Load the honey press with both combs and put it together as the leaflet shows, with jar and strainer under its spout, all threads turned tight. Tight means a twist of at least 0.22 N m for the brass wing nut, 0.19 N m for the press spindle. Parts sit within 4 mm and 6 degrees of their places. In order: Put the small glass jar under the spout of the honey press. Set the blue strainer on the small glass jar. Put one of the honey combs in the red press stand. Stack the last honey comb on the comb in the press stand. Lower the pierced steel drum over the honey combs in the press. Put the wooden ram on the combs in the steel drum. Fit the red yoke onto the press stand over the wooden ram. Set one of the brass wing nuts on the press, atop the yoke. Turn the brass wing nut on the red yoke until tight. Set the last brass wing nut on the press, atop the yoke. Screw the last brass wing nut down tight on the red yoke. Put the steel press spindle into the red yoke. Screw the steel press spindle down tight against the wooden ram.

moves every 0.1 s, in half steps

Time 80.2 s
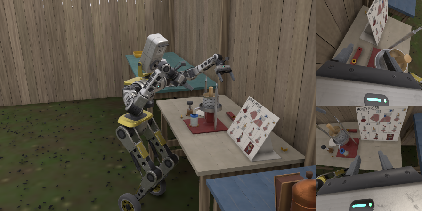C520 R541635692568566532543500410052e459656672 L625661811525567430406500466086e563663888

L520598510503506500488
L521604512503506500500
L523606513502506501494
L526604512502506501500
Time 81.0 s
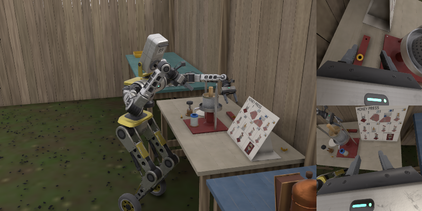C520 R541635692568566532543500410052e459656672 L636707816516570430402500478068e562672887

L529598508507514501500
L524580506507514501500
L516558502504510501500
L509530502503504500500
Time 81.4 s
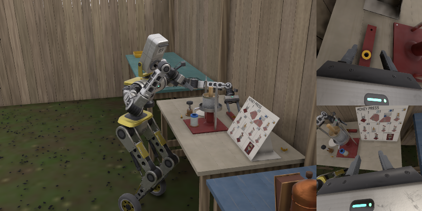C520 R541635692568566532543500410052e459656672 L641725817508572431401499488068e567682876

hold
hold
hold
L500518500500502500500
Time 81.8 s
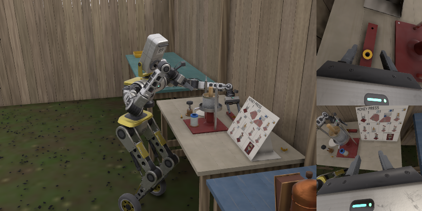C520 R541635692568566532543500410052e459656672 L641726817508573432401500488068e568682876

L498536499
L500544497
L500542500
L500536500
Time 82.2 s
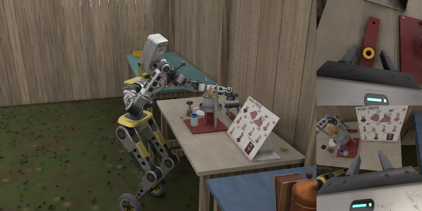C520 R541635692568566532543500410052e459656672 L641734817507573432401500489068e568686873

L500528500
L500514500
hold
hold
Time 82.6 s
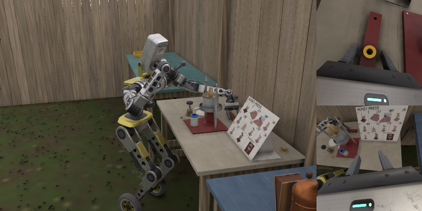C520 R541635692568566532543500410052e459656672 L641738817508573432401500489068e568687872

L500500500500500500460
L500500500500500500460
L500500500500500500460
L500500500500500500461
hold
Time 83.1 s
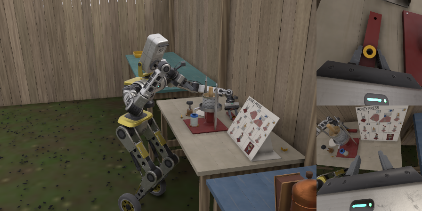C520 R541635692568566532543500410052e459656672 L641738817507573432401500489040e568687872

hold
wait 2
L498472499
L495442496
L488412486
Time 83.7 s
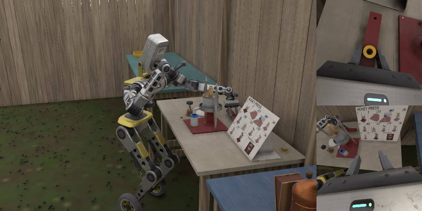C520 R541635692568566532543500410052e459656672 L640730816507573432401500489040e567685875

L474400478498498499500
L471396472
L469398471
L469398471
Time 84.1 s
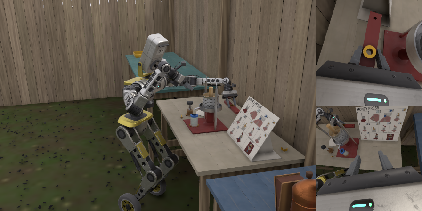C520 R541635692568566532543500410052e459656672 L634709810508573432401500488040e566677881

L468400473
L468400473500498500500
L469400471
L468400470
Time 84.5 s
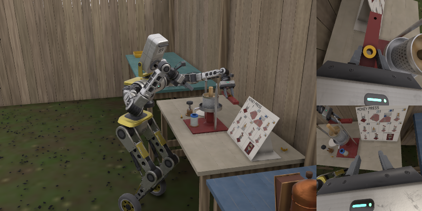C520 R541635692568566532543500410052e459656672 L627687804509574433401500486040e567671882

L464402472497500500500
L461404475497498500500
L457404477
L450408479498498499500
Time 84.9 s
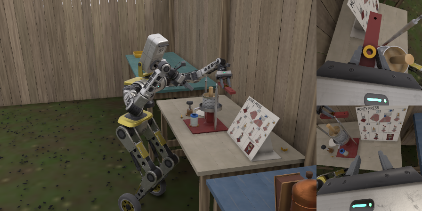C520 R541635692568566532543500410052e459656672 L618666798510573433401500485040e570667878

L443412482498498499500
L434420484497498500500
L424428487497498500500
L416438491
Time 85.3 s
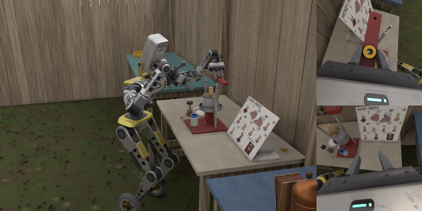C520 R541635692568566532543500410052e459656672 L603650795512573432402500483040e572663876

L415448492500498500500
L434474494
L460500497
L483506499
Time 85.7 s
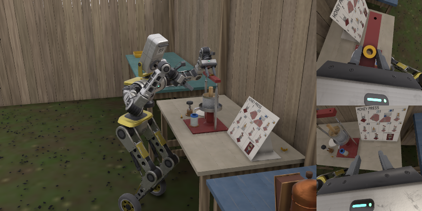C520 R541635692568566532543500410052e459656672 L590646794513573433402500482040e572660876

hold
hold
L500498500
L500500500
L502512501498500499500
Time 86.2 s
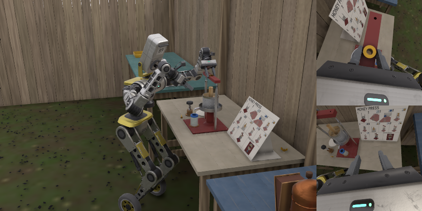C520 R541635692568566532543500410052e459656672 L590647794512573433402500482040e572661877

L503526502
L502536501498500499500
L500540500
L499534502
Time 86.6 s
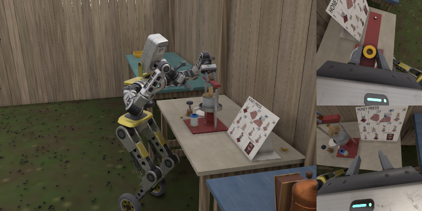C520 R541635692568566532543500410052e459656672 L590656794513572432402501482040e567662883

L499524502
L499510502
hold
hold
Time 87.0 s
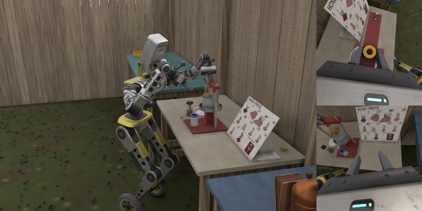C520 R541635692568566532543500410052e459656672 L590658794513572432402501482040e565662886

L500502500500500500520
hold
hold
hold
L500496500
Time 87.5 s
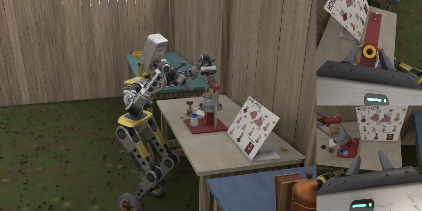C520 R541635692568566532543500410052e459656672 L590658794513572432402501482060e565662886

L500470500
L500442503498498499500
L511422519490490497500
L521414539476480494500
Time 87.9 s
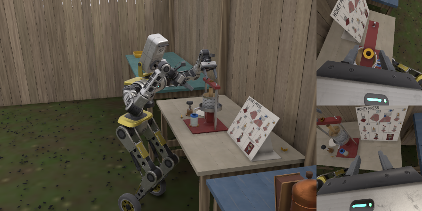C520 R541635692568566532543500410052e459656672 L591647795516570430402501479060e568661881

L531418562467466490500
L538426575464456487497
L542440583473446486500e378440596
L546456588481436488496e386446569
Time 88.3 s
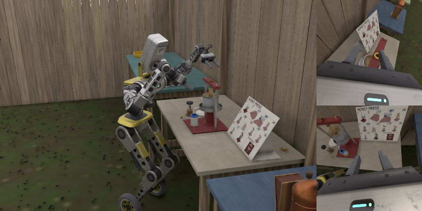C520 R541635693568566532543500410052e459656672 L599631811545550426414501448057e549652899

L548470592487430490500
L545478593491428493500
L537486589494428495500
L531494584496428499500
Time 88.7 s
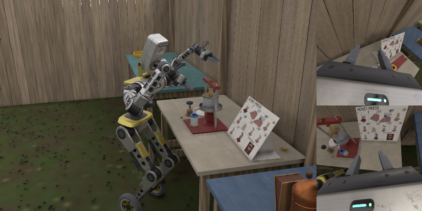C520 R541635692568566532543500410052e459656672 L609626832581541458454500411055e532642906

L527502579498428503500
L524506577499428504500
L520508576501428506500
L517508573499428507500
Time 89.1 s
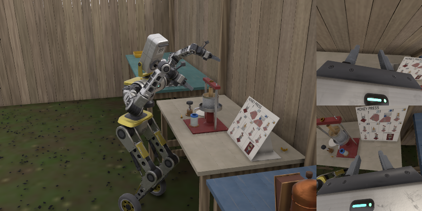C520 R541635692568566532543500410052e459656672 L614626849590544506507499400055e529629902

L513508568498430506500
L510508563499436504500
L506506548499452504500
L506504532500468503500
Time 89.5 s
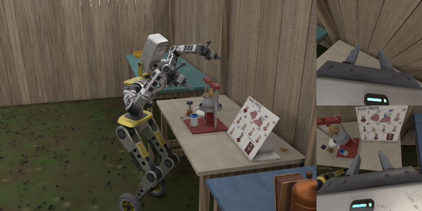C520 R541635692568566532543500410052e459656672 L616628862576547545551499414055e531616894

L502504517502482501500
L501502506500494500500
hold
L500500500
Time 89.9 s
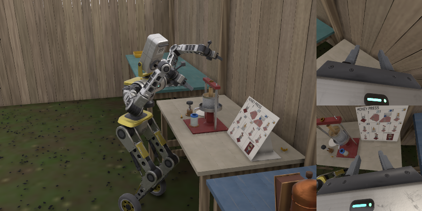C520 R541635692568566532543500410052e459656672 L617628865572547551558500419055e532613892

hold
B500500494
B500500484
B500500473
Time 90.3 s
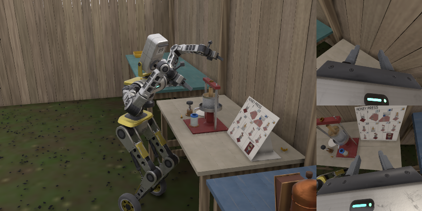C520 R538635691568566531541500409052e456656672 L618628862573548549556500417055e534614891

R498500499 L500500497 B500500463
R498500499 B500500453
L500500497 B500500445
R498500499 B500500437
